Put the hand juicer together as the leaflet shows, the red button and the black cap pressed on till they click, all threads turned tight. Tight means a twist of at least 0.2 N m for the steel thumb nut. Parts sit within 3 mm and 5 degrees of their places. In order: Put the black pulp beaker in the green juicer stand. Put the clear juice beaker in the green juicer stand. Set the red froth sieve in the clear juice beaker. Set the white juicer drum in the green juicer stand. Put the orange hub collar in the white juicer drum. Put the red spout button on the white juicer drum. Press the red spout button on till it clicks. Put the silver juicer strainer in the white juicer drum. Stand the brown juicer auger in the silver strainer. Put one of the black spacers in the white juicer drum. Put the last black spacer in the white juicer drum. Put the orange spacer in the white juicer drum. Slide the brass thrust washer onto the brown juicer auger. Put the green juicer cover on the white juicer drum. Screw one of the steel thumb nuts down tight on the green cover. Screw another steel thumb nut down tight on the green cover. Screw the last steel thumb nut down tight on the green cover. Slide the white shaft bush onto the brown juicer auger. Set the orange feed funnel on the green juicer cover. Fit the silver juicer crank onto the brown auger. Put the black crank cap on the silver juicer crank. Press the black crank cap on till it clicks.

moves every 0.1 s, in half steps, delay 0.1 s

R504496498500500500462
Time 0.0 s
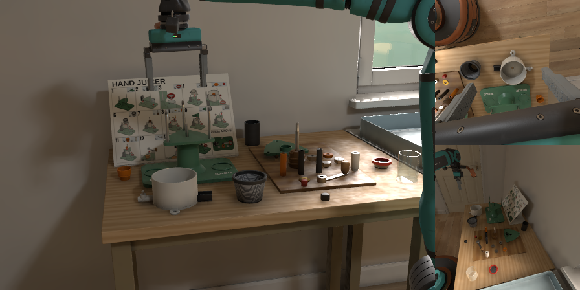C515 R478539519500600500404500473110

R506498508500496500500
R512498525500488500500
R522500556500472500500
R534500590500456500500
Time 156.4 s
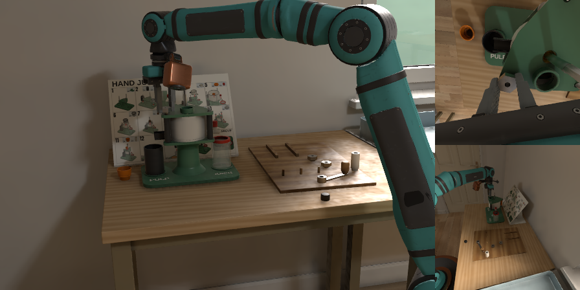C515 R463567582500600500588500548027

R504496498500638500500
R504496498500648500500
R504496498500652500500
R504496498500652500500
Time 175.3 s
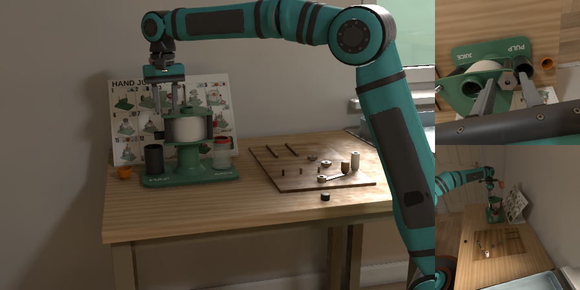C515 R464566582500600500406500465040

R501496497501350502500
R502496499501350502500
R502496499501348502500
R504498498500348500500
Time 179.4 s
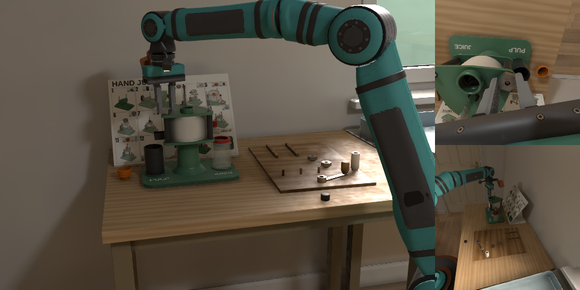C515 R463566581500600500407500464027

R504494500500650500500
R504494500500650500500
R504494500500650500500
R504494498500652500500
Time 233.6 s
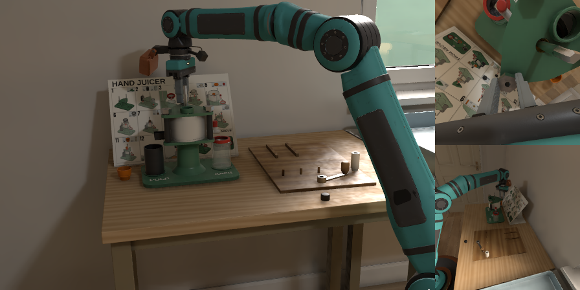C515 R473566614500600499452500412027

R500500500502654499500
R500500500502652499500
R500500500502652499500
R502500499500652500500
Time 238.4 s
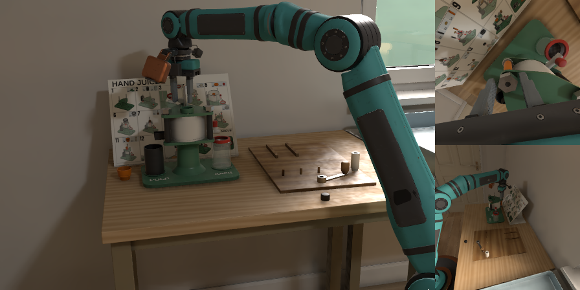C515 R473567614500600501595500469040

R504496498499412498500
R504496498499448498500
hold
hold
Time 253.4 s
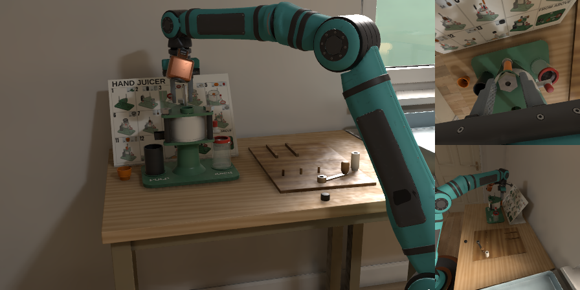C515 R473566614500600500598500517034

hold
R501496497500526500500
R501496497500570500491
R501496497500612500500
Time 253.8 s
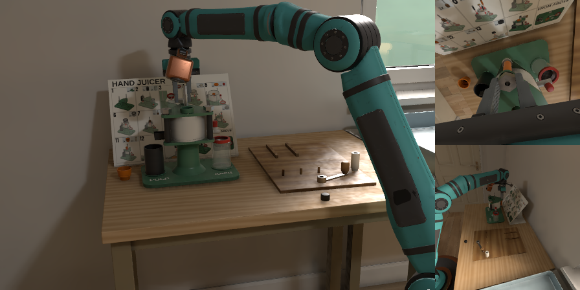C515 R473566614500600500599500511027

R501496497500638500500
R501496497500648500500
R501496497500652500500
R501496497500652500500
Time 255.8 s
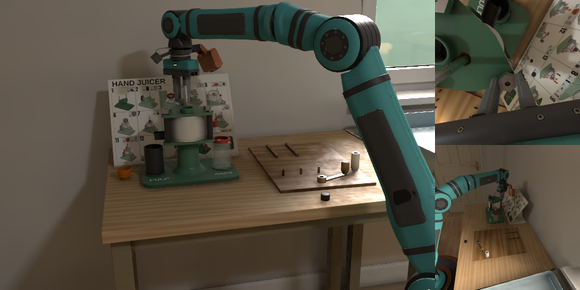C515 R473567614500600500431500572027

R502494499500652500500
R502494499500640500500
R502494499500620500500
R502494499500588500500
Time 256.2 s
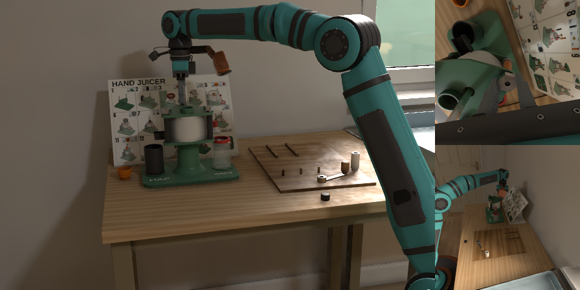C515 R473567614500600500505500600027

R502494499500552500500
hold
hold
hold
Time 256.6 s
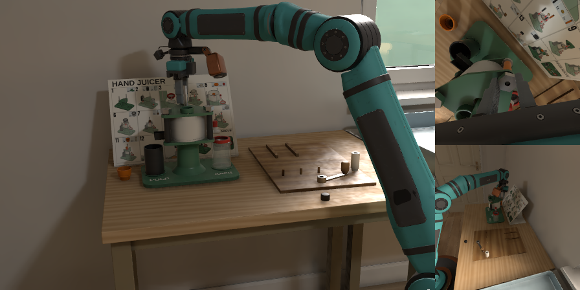C515 R473567614500600500534500594027

hold
R502494499500500500513
hold
hold
hold
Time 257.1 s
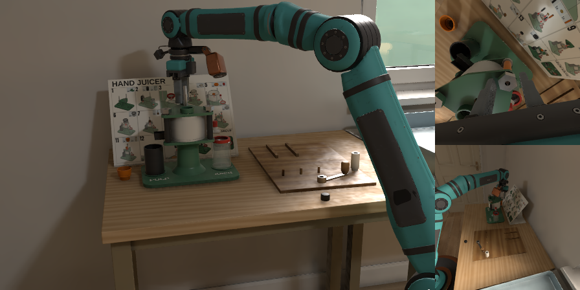C515 R473566614500600500535500594040

R504498498500492500500
R504498498500454500500
R504496498500410500500
R504496498500374500500
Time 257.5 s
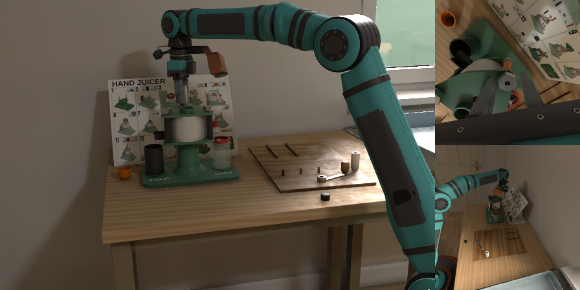C515 R473566614500600500523500597040

R502496499500356500500
R501498497500350500500
R501498497500348500500
R503498496500348500500
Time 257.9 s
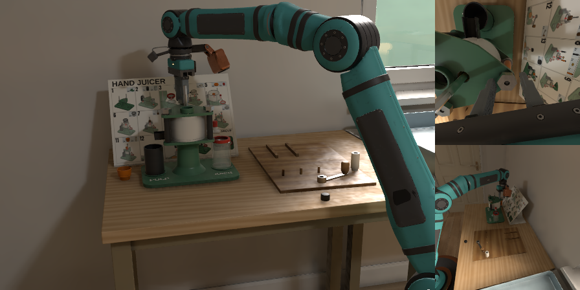C515 R473566614500600499449501586040

R504496498501350502500
R504496498501350502500
R504496498501350502500
R502496499501348502500
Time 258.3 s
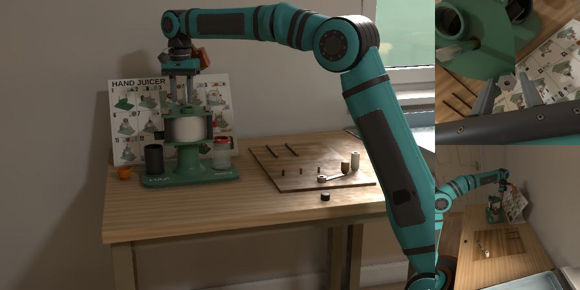C515 R473566614500600499402500520040

R502496499501348502500
R502496499501348502500
R504498498501348502500
R504498498500350500500
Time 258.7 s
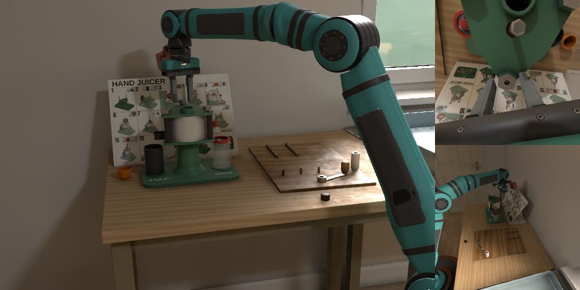C515 R473566614500600500420500441040

R504498498500350500500
R502496499500350500500
R502496499500348500500
R502496499500348500500
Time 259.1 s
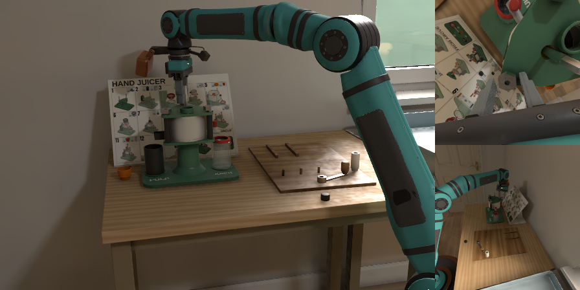C515 R473566614501600500490500401040

R502496499498348501500
R504496498498350501500
R504496498498350501500
R504496498500350500500
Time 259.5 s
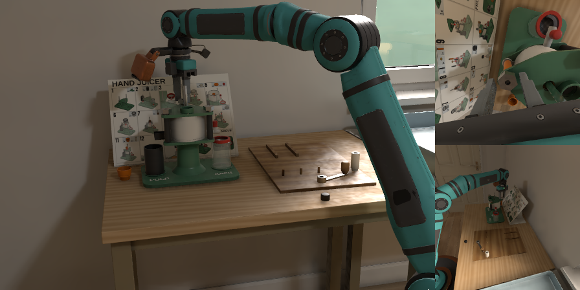C515 R473566614500600500574500433040

R502496499500352500500
R502498499500368500500
R502498499500394500500
R502498499500432500500
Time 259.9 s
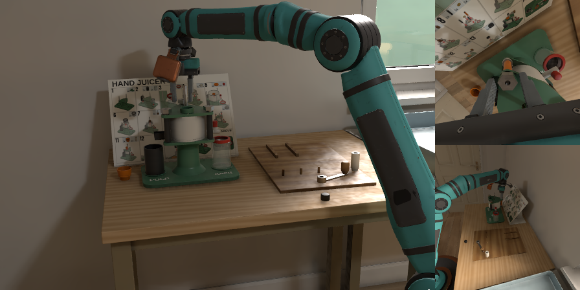C515 R473566614500600500600500494040

R502496499500464500500
hold
R504496498500496500479
hold
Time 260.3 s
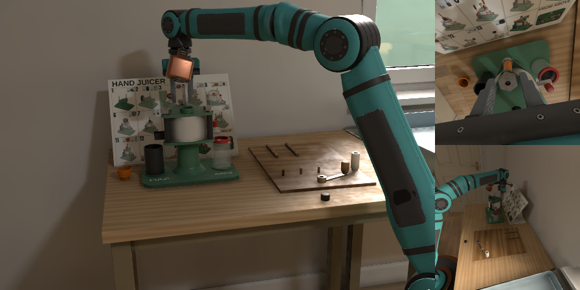C515 R473566614500600500599500517032

hold
hold
R501496497500508500500
R501496497500546500491
R501496497500592500500
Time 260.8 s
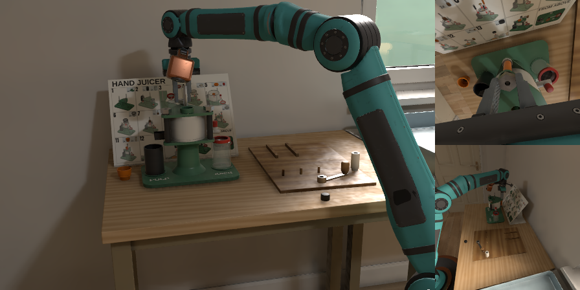C515 R473566614500600500599500516027

R501496497500628500500
R501496497500644500500
R501496497500650500500
R501496497500650500500
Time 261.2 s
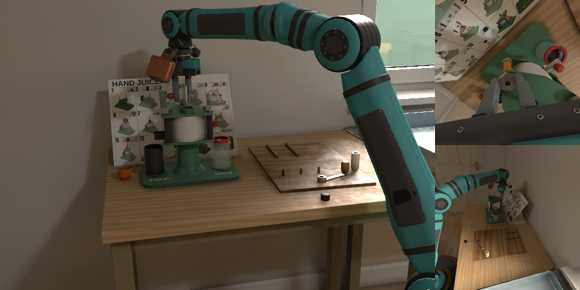C515 R473566614500600500592500460027

R501496497500652500500
R501496497500652500500
R501496497500652500500
R501496497500652500500
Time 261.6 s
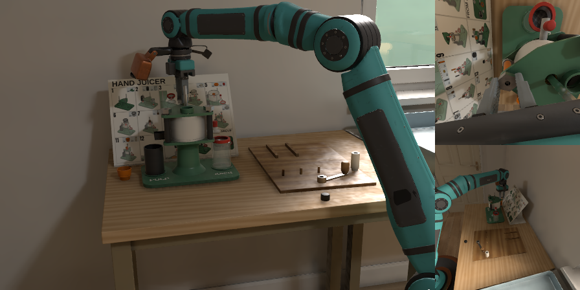C515 R473566614500600500523500403027

R499496498500652500500
R499496498500652500500
R500496500500652500500
R500496500500652500500
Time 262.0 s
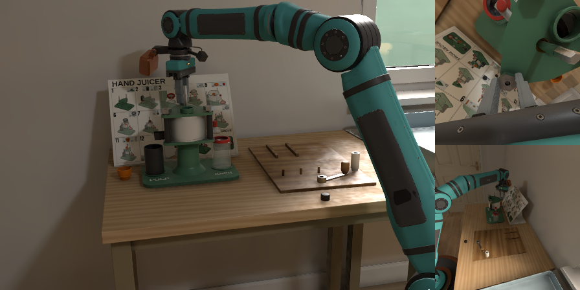C515 R473566614500600500443500418027

R500496500500652500500
R500496500500652500500
R500496500500654500500
R500496500500654500500
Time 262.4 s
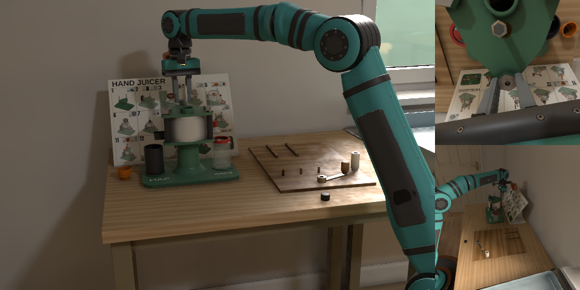C515 R473566614500600500403500476027

R502496499500652500500
R502496499500652500500
R502496499500652500500
R502496499500652500500
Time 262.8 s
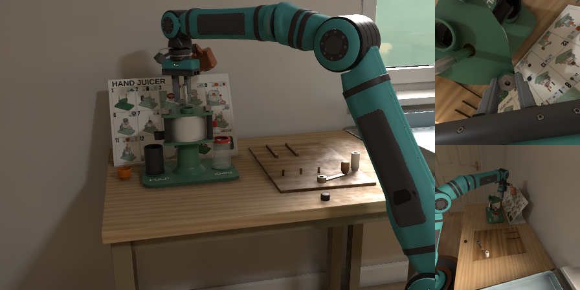C515 R473566614500600500417500556027

R502496499500652500500
R502496499500648500500
R502496499500632500500
R502494499500608500500
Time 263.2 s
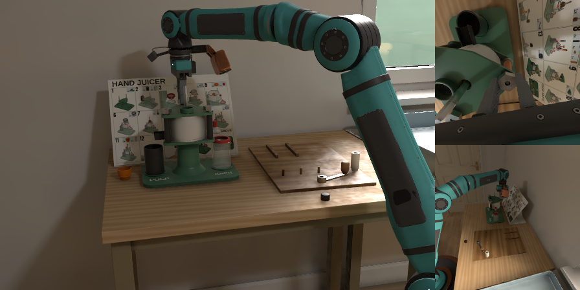C515 R473566614500600500486500599027

R502494499500570500500
R504494498500540500500
hold
hold
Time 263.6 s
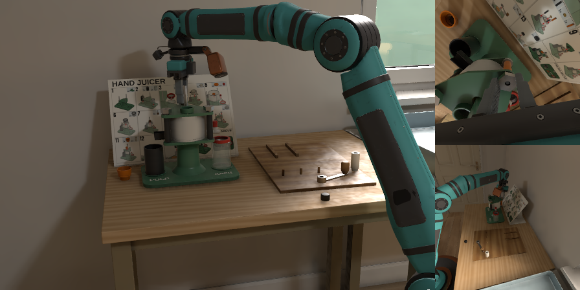C515 R473566614500600500531500595027

hold
hold
R504494498500506500510
hold
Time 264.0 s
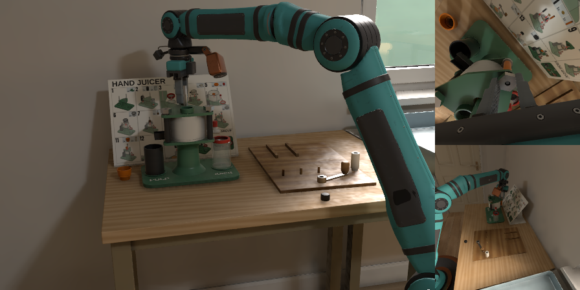C515 R473566614500600500533500595027

hold
hold
R502490499
R502474499
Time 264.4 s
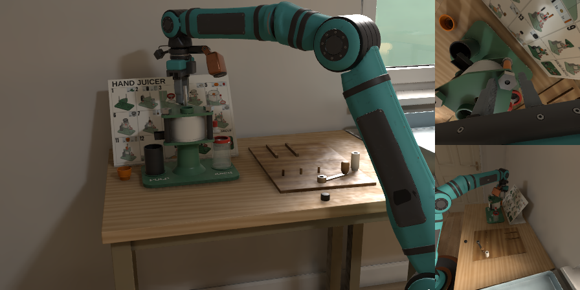C515 R473566614500600500535500594037

R515460495500498500500
R540452490500496500500
R574460483500494500503
R606478476500492500500
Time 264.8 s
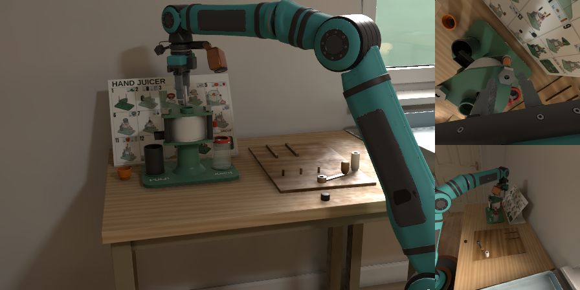C515 R475562613500600500534500594037

R630498472500490500500
R643510470500490500500
R647516468500488500500
R648520467500488500500
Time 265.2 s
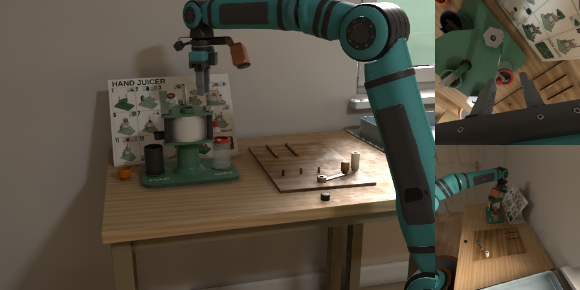C515 R496560609500600500529500596040

R647522468500488500500
R647524468500488500500
R647526468500490500500
R647530468501490497500
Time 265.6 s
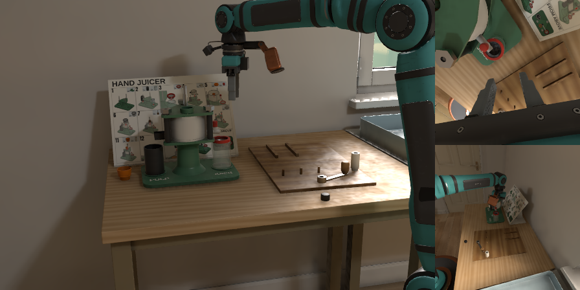C515 R516564605499600500523500597040

R647532468501490497500
R645534469501488497500
R645536469500488500500
R642538468500488500500
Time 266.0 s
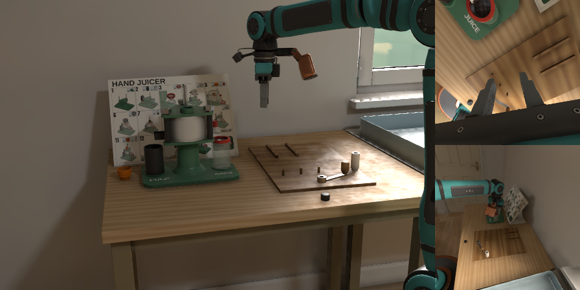C515 R541570600500600500516500599040

R642542468499490498500
R642544468501490497500
R640546469501490497500
R640548469502488499500
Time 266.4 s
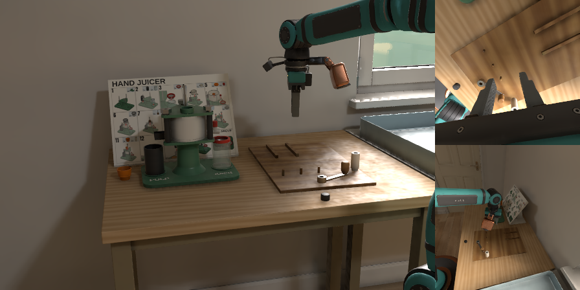C515 R561576595499600500511500599040

R638550470500488500500
R638552470499488498500
R634556470501490497500
R628562471501490497500
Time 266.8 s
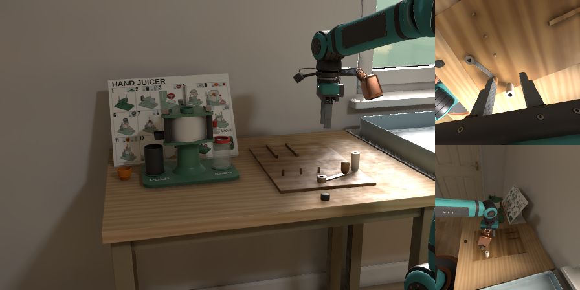C515 R583584591499600500504500600040

R604564477
R572560484
R539546493
R517526494499498498500
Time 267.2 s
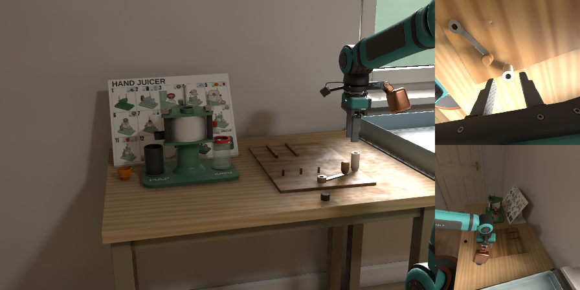C515 R601594587499600500500500600040

R505510497
hold
hold
hold
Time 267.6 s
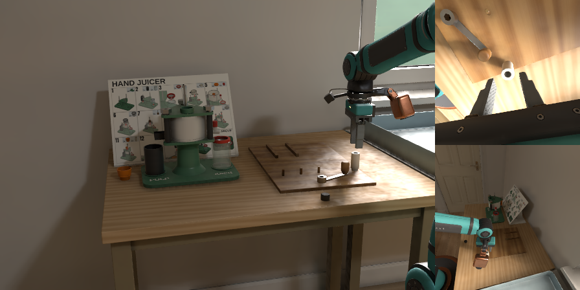C515 R603598587500600499499500600040

R501512497
R501526497
R499548498
R500560500
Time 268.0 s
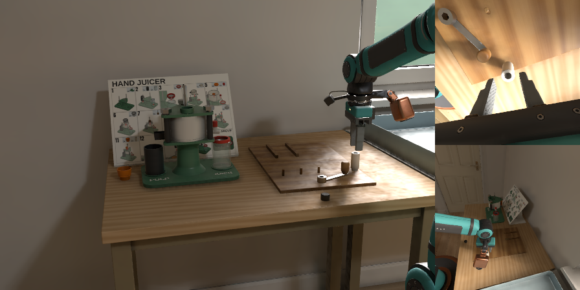C515 R603600587500600499499501600040

R500556500
R499542498
R501522497
R499510498502500499476
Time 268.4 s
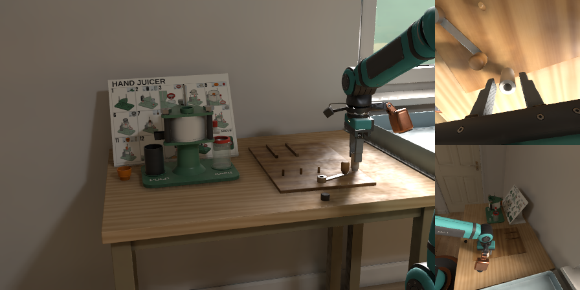C515 R603609587500600499499501600040

hold
hold
hold
R501496497
R499484498501500502492
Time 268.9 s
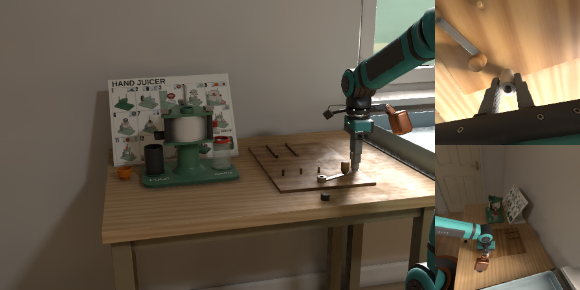C515 R603610587500600500499500600024

R497464499
R480436500500490500500
R457412503500480500500
R428400503500466500500
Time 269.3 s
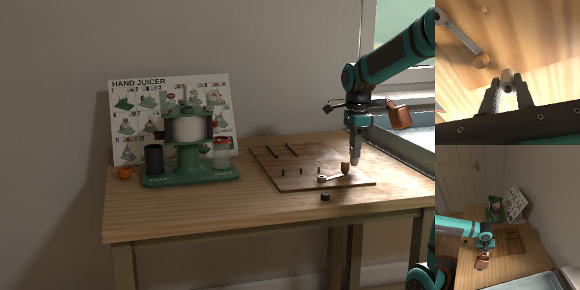C515 R601604587500600500497500600024

R407400504500458500500
R393404504500452500500
R385408506498448501500
R384410506499446503500
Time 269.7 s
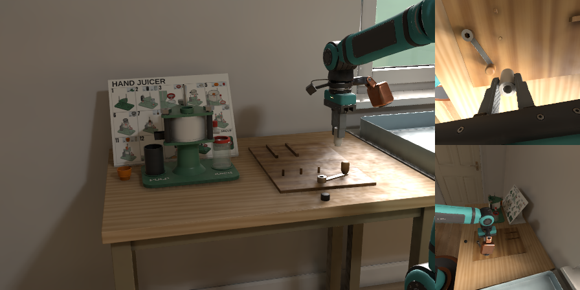C515 R587589588501600500474500597024

R383412505499446503500
R381414505501446502500
R381414505501446502500
R379416506501446502500
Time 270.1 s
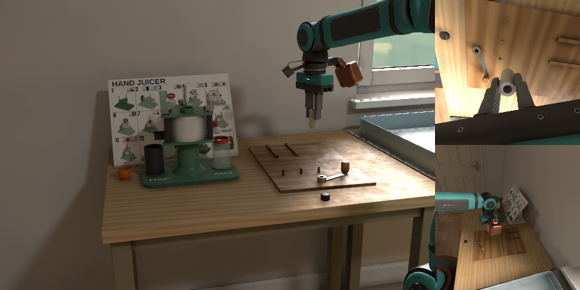C515 R568575589501600500447500585024

R379418506499444503500
R376420505498444501500
R376422505498444501500
R375424506501442502500
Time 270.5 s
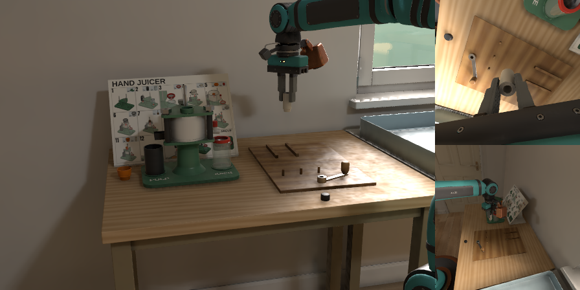C515 R549562590501600500424501565024

R373426507501442502500
R373428507499442503500
R370432506498442501500
R370436506498440501500
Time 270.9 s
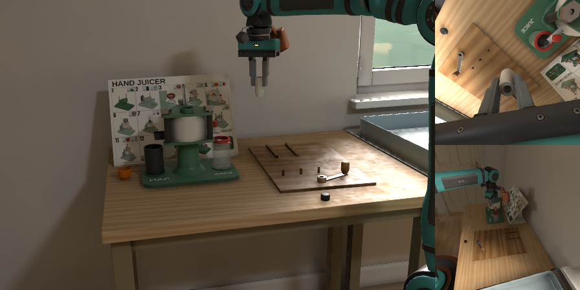C515 R529550592501600500407501537024

R370436506501440502500
R370438506501440502500
R368442507499440503500
R367446508498438501500
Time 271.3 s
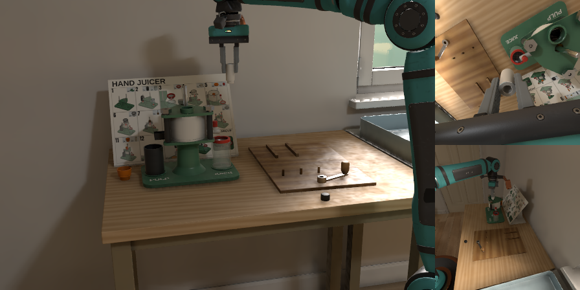C515 R507540593501600500400501505024

R367450508498438501500
R371460508501440502500
R383474505501446502500
R413496503501460502500
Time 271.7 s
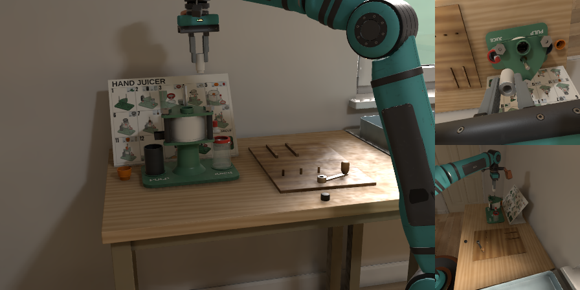C515 R486533594501600500404501471024

R447514501498474501500
R477518502
hold
hold
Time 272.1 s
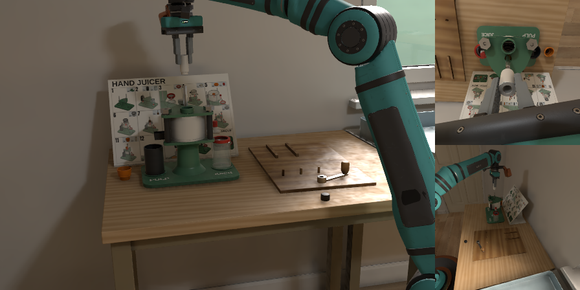C515 R477535595500600500410500457024

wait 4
R504496498
R505496497
hold
hold
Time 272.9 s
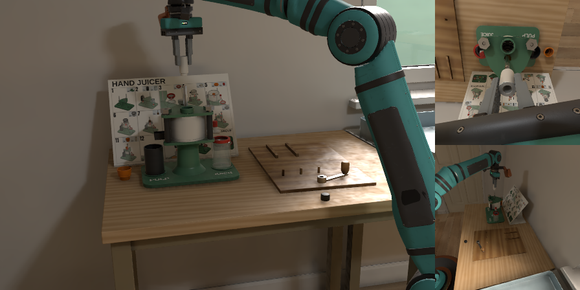C515 R477535595500600500410500457024

hold
hold
R502510499
R503524501
R503536501
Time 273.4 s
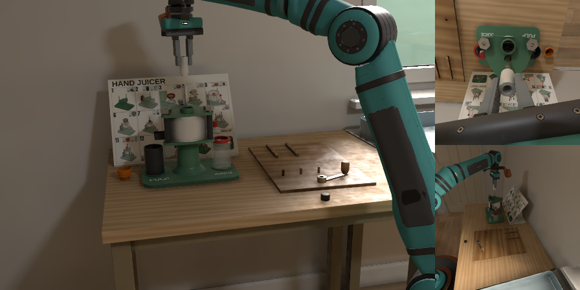C515 R477536595500600500410500457024

R503538501
R502532499
R502526499
R502534499
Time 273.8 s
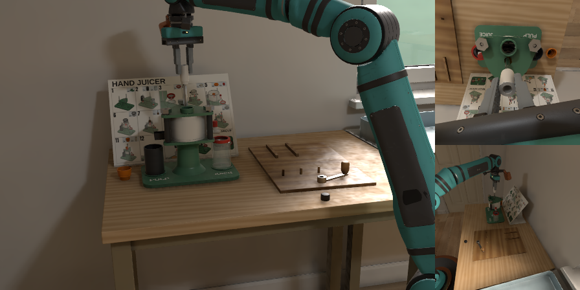C515 R477542595500600499410500457024

R504546498
R503562496
R503570496
R501570497
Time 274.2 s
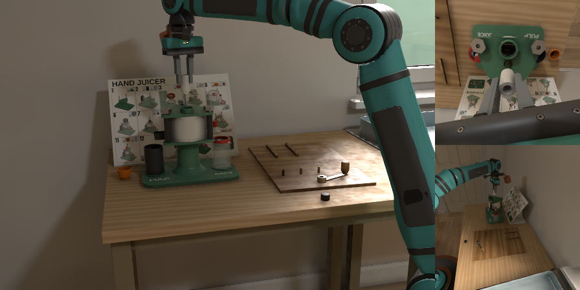C515 R477550595500600499410500457024

R501562497
R502546499
R502530499
R504520498
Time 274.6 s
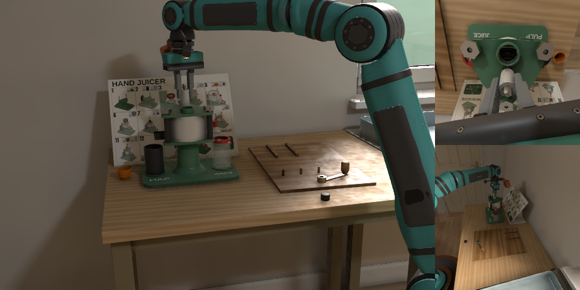C515 R477560595500600499410500457024

R504514498
hold
hold
R502500499
